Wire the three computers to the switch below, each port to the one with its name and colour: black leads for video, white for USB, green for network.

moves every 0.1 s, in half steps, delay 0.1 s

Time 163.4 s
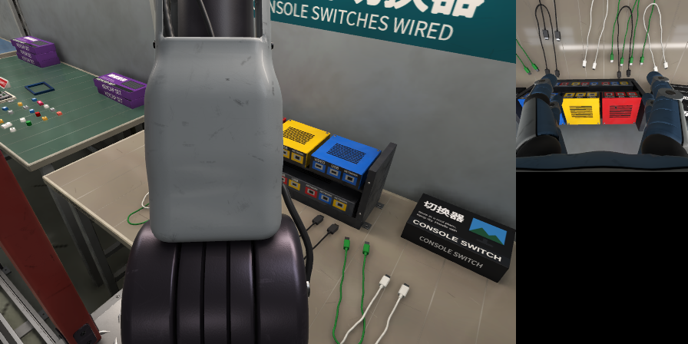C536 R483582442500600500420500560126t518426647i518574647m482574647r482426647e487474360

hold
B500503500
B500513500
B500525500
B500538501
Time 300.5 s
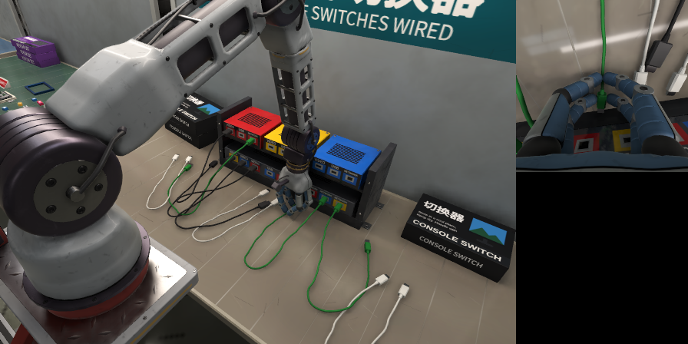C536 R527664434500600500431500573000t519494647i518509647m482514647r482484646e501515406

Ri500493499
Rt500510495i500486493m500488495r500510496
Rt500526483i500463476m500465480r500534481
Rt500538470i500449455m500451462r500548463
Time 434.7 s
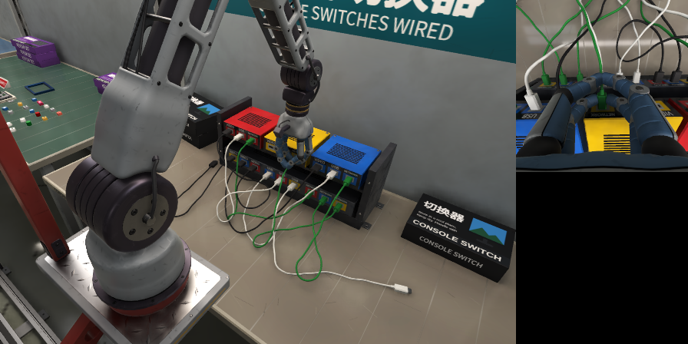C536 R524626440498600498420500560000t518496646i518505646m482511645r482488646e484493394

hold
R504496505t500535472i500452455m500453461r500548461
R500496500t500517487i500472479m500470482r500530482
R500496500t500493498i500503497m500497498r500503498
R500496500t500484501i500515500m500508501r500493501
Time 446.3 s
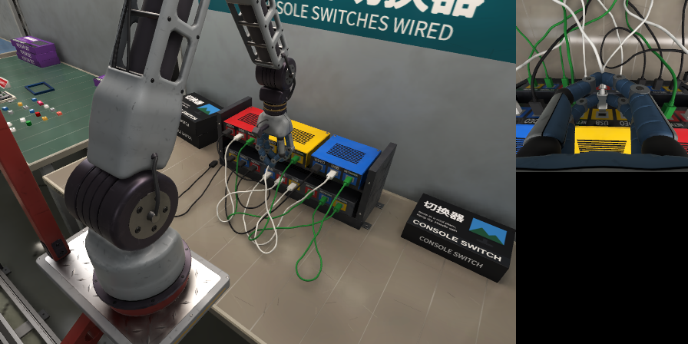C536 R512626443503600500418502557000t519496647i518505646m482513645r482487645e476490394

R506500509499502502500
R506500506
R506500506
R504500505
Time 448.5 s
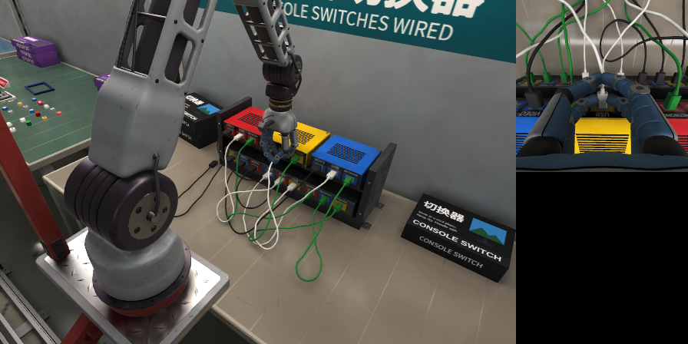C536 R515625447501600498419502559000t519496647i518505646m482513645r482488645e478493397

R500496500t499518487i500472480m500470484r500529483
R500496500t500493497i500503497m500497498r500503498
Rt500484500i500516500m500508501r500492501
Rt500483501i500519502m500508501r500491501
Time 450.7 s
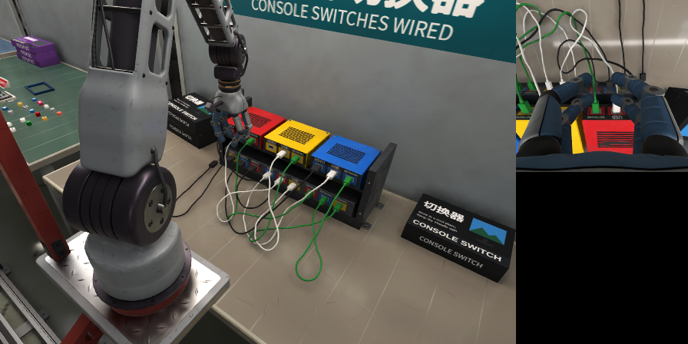C536 R482618458502600499420502560027t519479647i518521647m482522647r482479647e460488396

R419508554
R419510554502502501500
R423510552
R430508548
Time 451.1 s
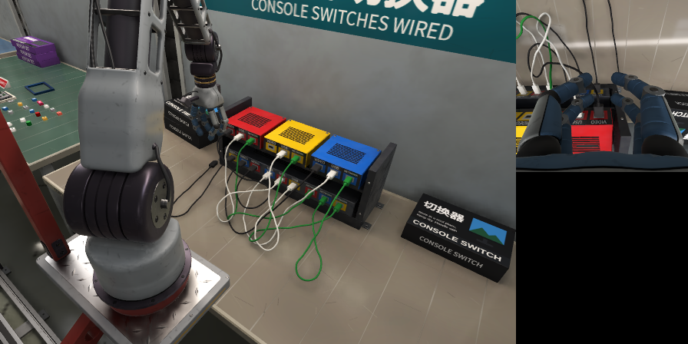C536 R462620472501600499421501561027t519479647i518521647m482522647r482479647e453491404

R448506535501500503500
R466504523
R483500511
R495500504
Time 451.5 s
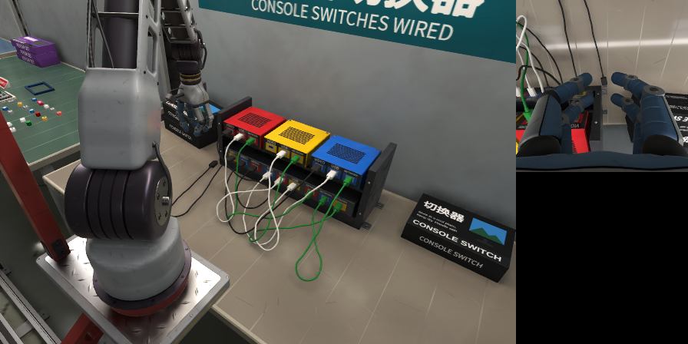C536 R452621479500600499421501561027t519479647i518521647m482522647r482479647e448495410

hold
hold
hold
R504506505498506503500
R508516510494512506500
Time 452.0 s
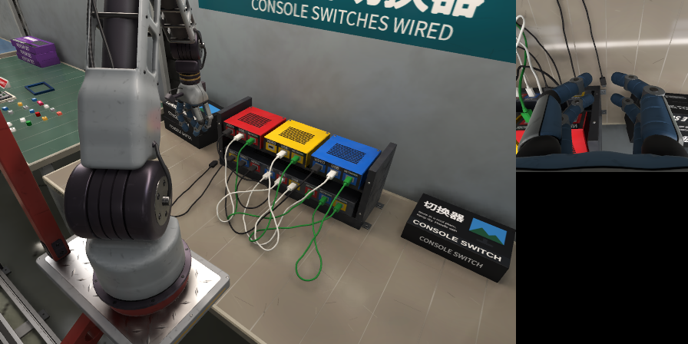C536 R451621479500600500421500562027t519479647i518521647m482522647r482479647e448495410

R513532516490518508500
R514544519488520511500
R512558515492516509500
R507564507495508504500
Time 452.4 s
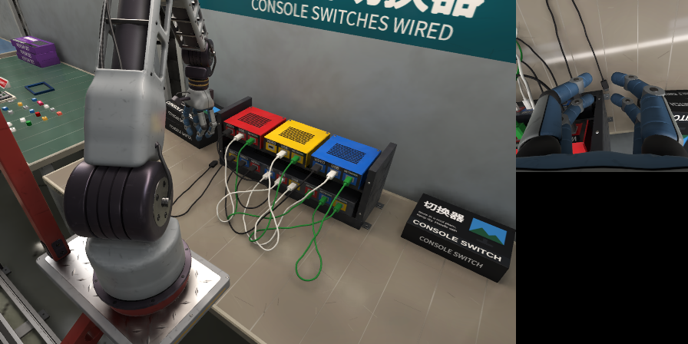C536 R454629483492599493430500572027t519479647i518521647m482522647r482479647e451501418

R503566502
R500568500
R498568499
R500568500
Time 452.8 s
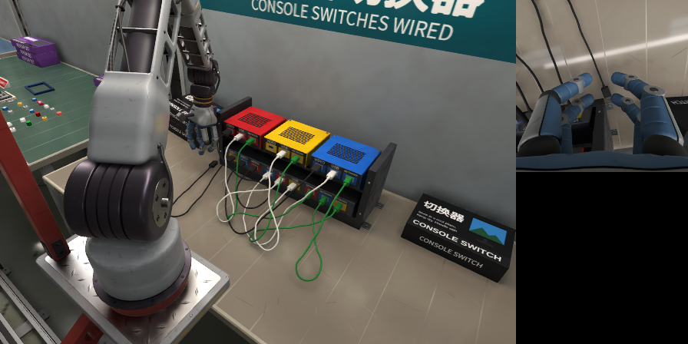C536 R454644483491599491432501573027t519479647i518521647m482522647r482479647e453509426

R500566500
R500564500
R500554500
R500542500
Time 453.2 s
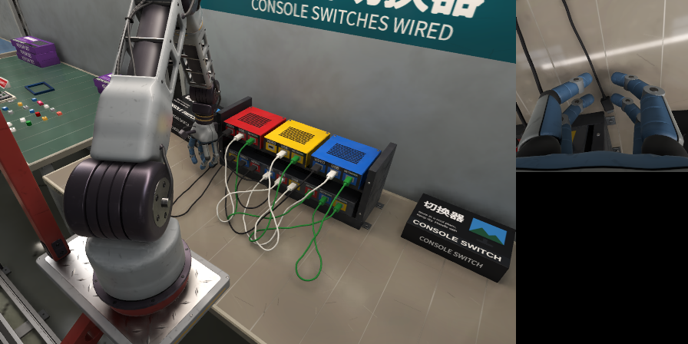C536 R454658483491599491432501573027t519479647i518521647m482522647r482479647e454518434

R500532500
R500524500
R500514500
hold
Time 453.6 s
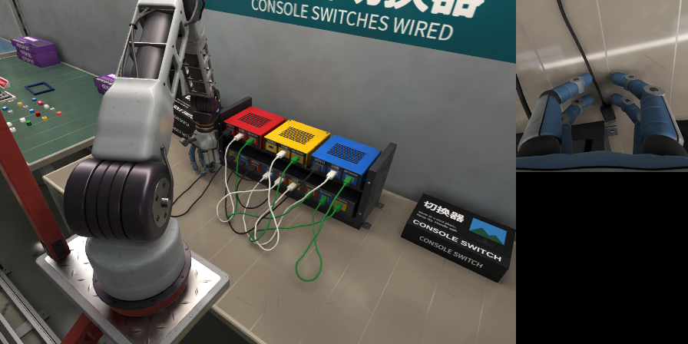C536 R454664483491599492432500573027t519479647i518521647m482521646r482479646e454523437

hold
Rm500490500r500510500
Rm500483496r500518496
Rm500484497r500516497
Rm500495499r500505499
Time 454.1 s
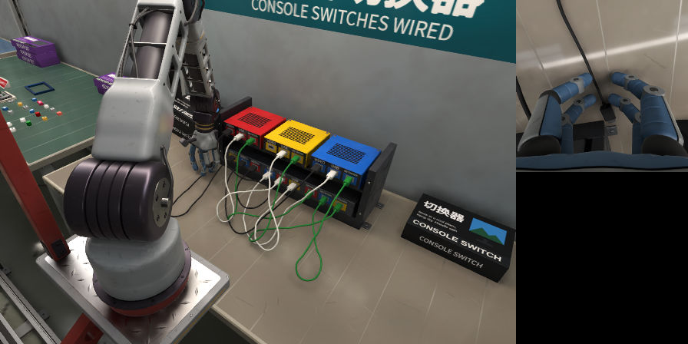C536 R454664483492599492432500573027t519479647i518521647m482514646r482486646e454523437

Rm500505503r500495503
Rm500507503r500494503
Rm500509504r500492504
hold
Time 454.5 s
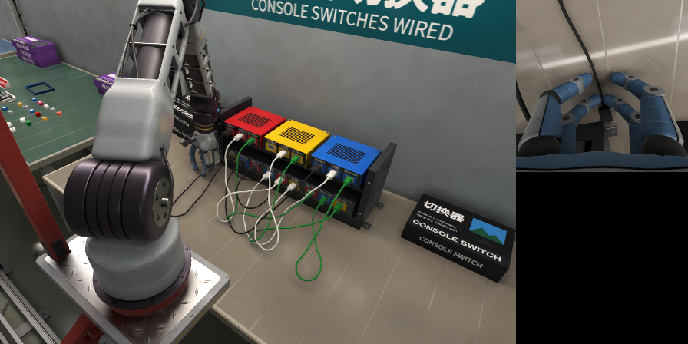C536 R454664483492599492432500573027t519479647i518521647m482509645r482491645e454523437

hold
hold
R493504488499494502500
R487504477499488502500
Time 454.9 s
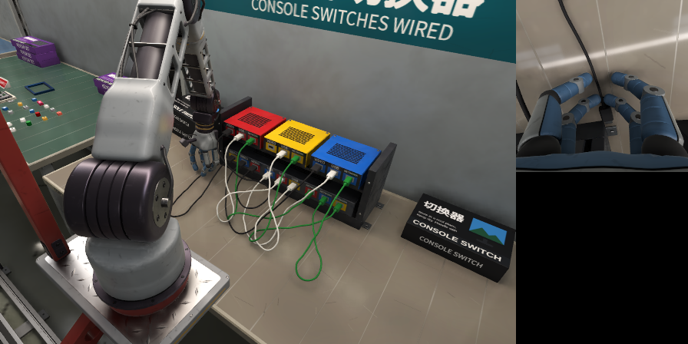C536 R454664483492599492432500573027t519479647i518521647m482510645r482490645e454523437

R480506465499482502500
R478506461497480501500
R479502467497484501500
R485498478497488501500
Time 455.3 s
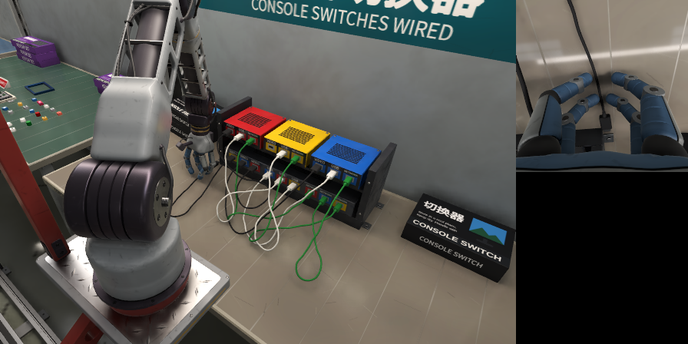C536 R451664478493599492424500565027t519479647i518521647m482514647r482488647e452520436

R493498488m500502501r500497501
Rm500495499r500505499
Rm500492498r500508498
Rm500491498r500508498
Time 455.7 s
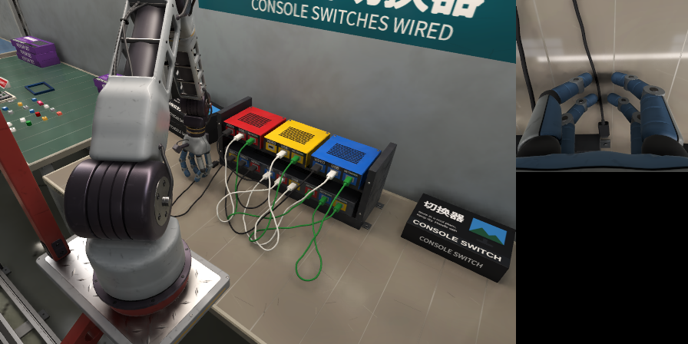C536 R449663475493599490420500560027t519479647i518521647m482515648r482485648e450519435

R500500500m500511500r500489500
Rm500514500
Rm500514500r500486500
hold
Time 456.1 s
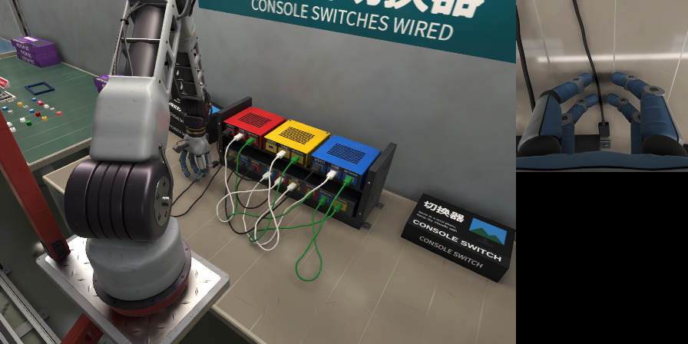C536 R449663475493599490420500560027t519479647i518521647m482518647r482483647e450519435

hold
hold
hold
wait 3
R500486500
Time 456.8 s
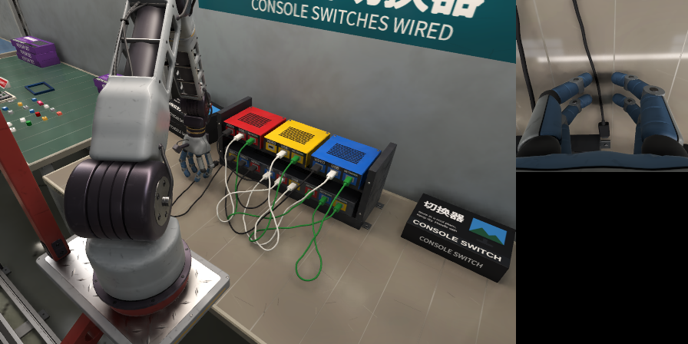C536 R449663475493599490420500560027t519479647i518521647m482524646r482476646e450519435

R502472504503500499500
R505476518509504494500
R507490529511508490500
R507498529511506490500
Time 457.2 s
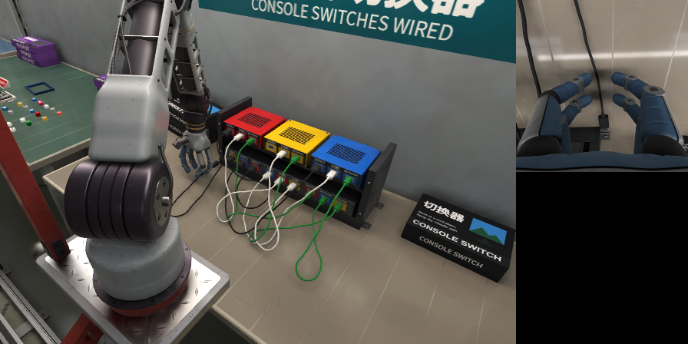C536 R450659476495600493421500561027t519479647i518521647m482524646r482476646e450516432

R507500522510504492500
hold
R501500503
hold
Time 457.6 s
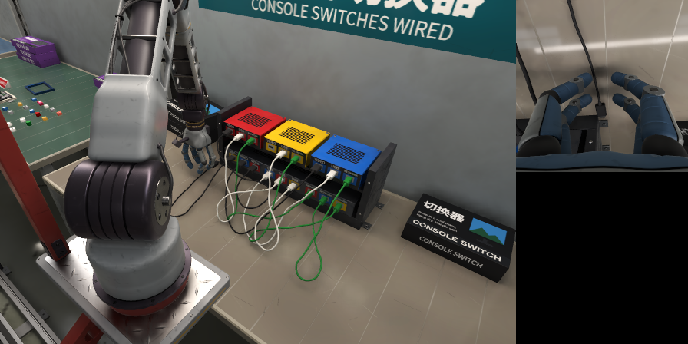C536 R451659481500600500423500564027t519479647i518521647m482524646r482476646e449516432

hold
hold
R509500508501498498500
R518500517501494498500
R525500524500492500500
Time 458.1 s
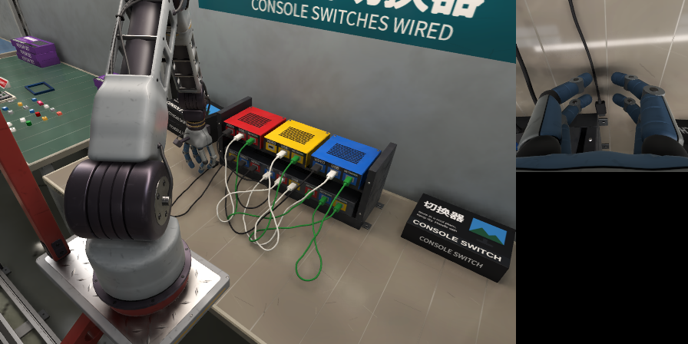C536 R452659483500600500422500563027t519479647i518521647m482524646r482476646e449516433

R528498526500490500500
R526498522500492500500
R518498517500494500500
R509500508500496500500
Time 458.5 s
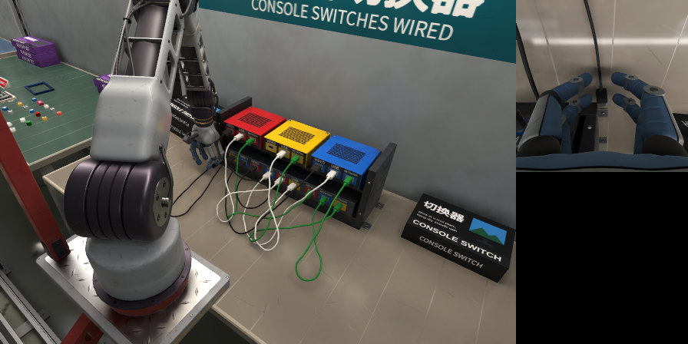C536 R458659487500600500419500558027t519479647i518521647m482524646r482476646e452518434

hold
hold
R500500500
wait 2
R500512500
R500524500
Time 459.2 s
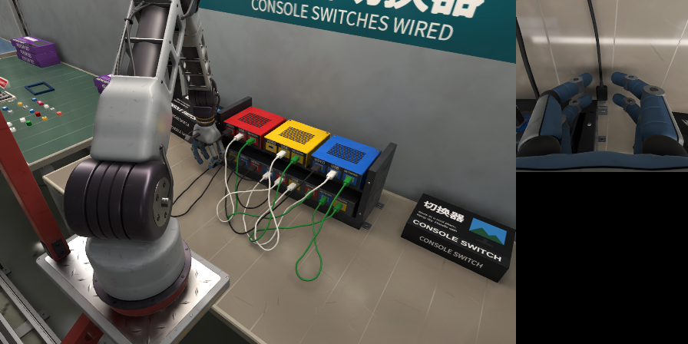C536 R459659488500600500418500557027t519479647i518521647m482524646r482476646e453519434

R500528500500502500500
R501524498
R501516498
hold
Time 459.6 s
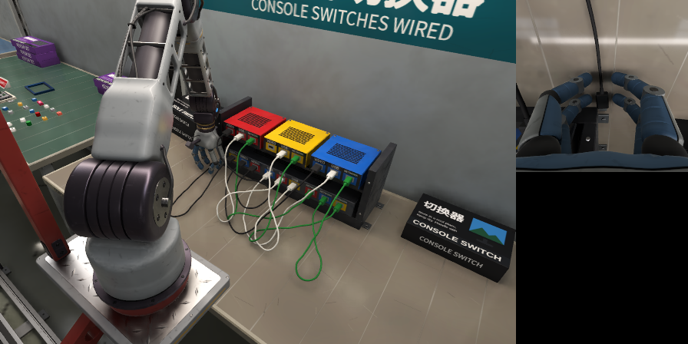C536 R459664488500600500418500558027t519479647i518521646m482524646r482476646e453522437

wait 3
R500504500t500504500i500497500m500497500r500503500
Rt500505500i500496500m500496500r500504500
Ri500496500m500496500r500504500
Rt500506499i500496500m500496500r500504500
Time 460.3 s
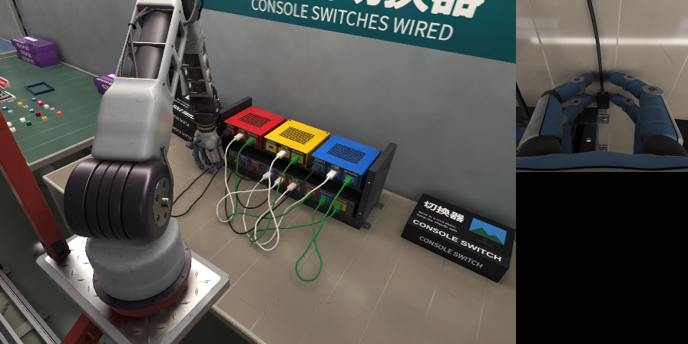C536 R459664488500600500418500558023t519480647i518519646m482522646r482478646e454522437

Ri500496500m500496500r500504500
Rt500505500i500496500m500496500r500504500
R500504500t500504500i500496500m500496500r500504500
Rt500504500i500496500m500496500r500504500
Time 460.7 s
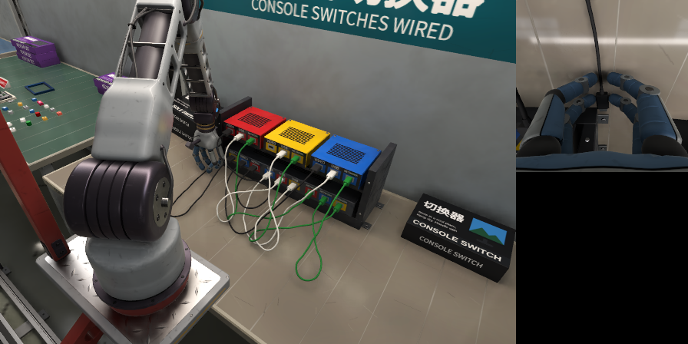C536 R459664488500600500418500558012t519487646i518515646m482518646r482482646e453522437

Rt500505500i500496500m500501500r500499500
Rt500504500i500496500m500501500r500499500
Rt500504500i500496500
Rt500505500i500496500
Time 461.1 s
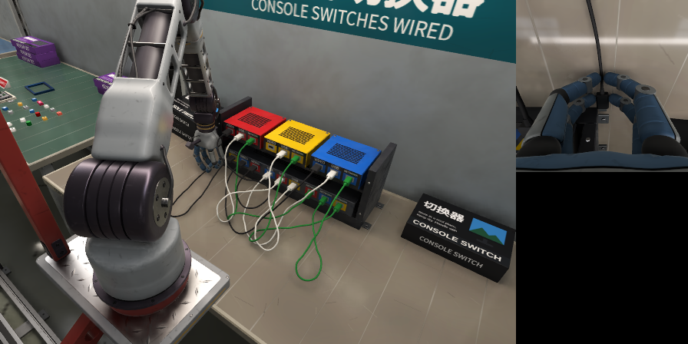C536 R459664488500600500418500558003t519492646i518510646m482518646r482482646e453522437

Ri500496500
Rt500505500i500495500
Rt500506500i500494500
Ri500493499
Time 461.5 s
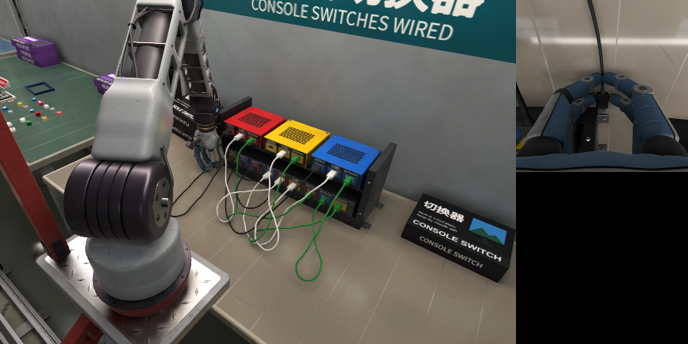C536 R459664488500600500418500558000t519494648i518509648m482518647r482482646e454522437

Ri500492499
Rt500512494i500484493m500487496r500513496
Rt500528482i500463474m500465481r500535481
Rt500540468i500449453m500451463r500549463
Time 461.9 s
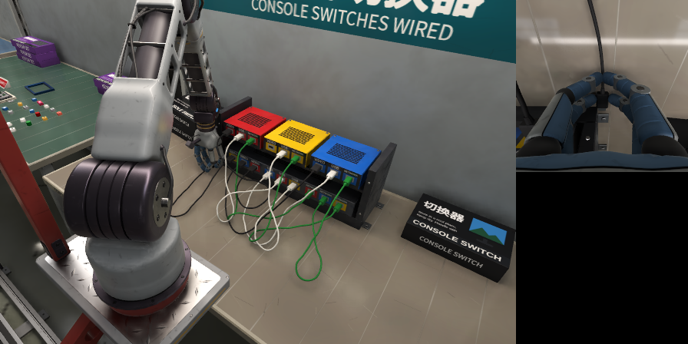C536 R459664488500600500418500558000t519495648i518508648m482516646r482484646e453522437

Rt500542464i500447446m500448457r500551457
Ri500448448r500551458
R498502499t499540466m500450459
R493488496
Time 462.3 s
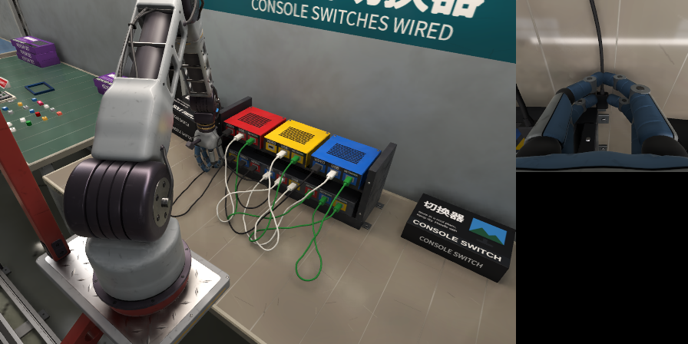C536 R459664488500600500418500558000t519497647i518506647m482515645r482485645e454522437

R484468487
R469450467
R456442450
R456430443
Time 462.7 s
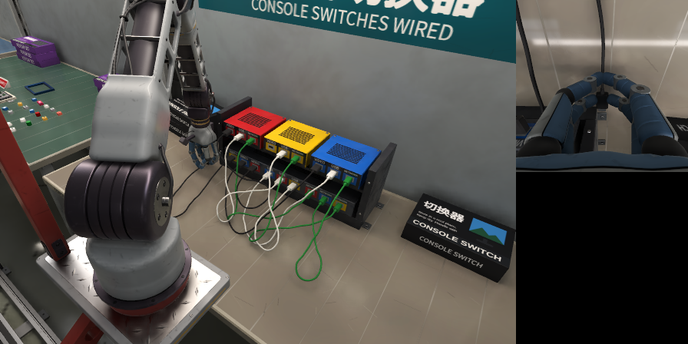C536 R454656483500600500418500558000t520497647i518506647m482515645r482485645e451516433

R467420445
R484408456
R501402465
R520404465
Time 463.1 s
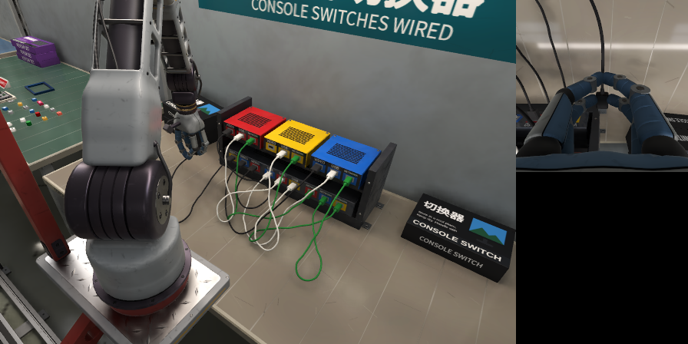C536 R448638472500600501418500558000t519497647i518506647m482515645r482485645e447501418

R537412462
R558432455499502502500
R575452448499504502500
R586470446498504499500
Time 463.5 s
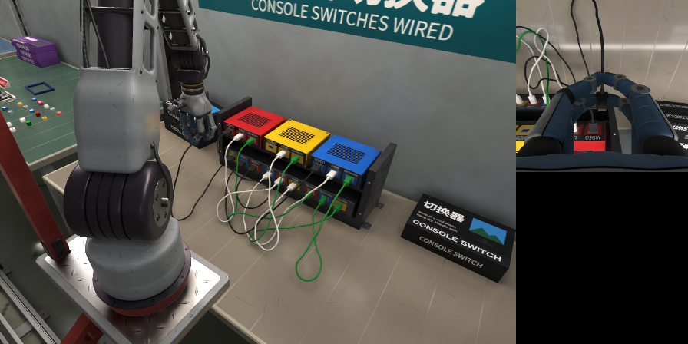C536 R458621463500600501419499559000t519497647i518506647m482515645r482485645e450489401

R588478446
R592488448498502499500
R595496450
R596504453
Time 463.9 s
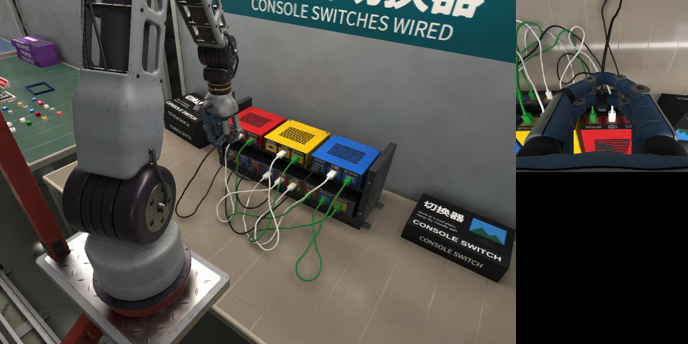C536 R477617451500600500420500560000t519497647i518506647m482515645r482485645e457485391

R595510462
R584524488501496498500
R570534517502494497500
R548532529501494496500
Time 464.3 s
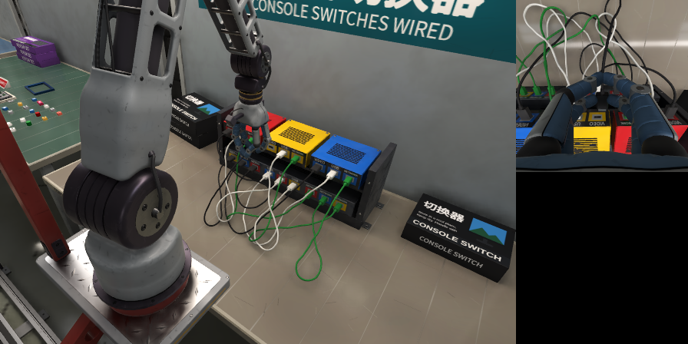C536 R495619445499600501420499559000t519497647i518506647m482515645r482485645e466486390

R530524524
R513514513501498498500
R504504505
hold
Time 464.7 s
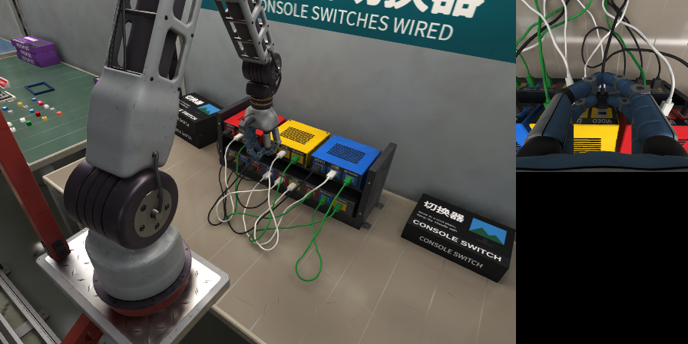C536 R502625450501600501418500557000t519497647i518506647m482515645r482485645e472490396

hold
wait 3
R501502503500502500500
R503504507500504500500
R504502508
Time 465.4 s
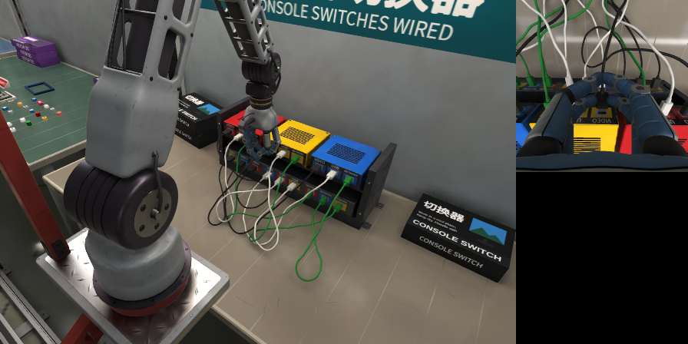C536 R502625450501600501418500557000t519497647i518506647m482515645r482485645e472490396

R504500508
R503500507
R504500505
R504500505
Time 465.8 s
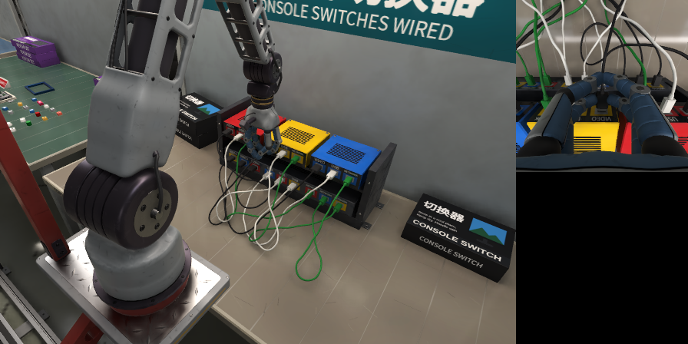C536 R503625452501600501419500558000t519497647i518506647m482515645r482485645e472491397

R504500505
hold
hold
R504498505
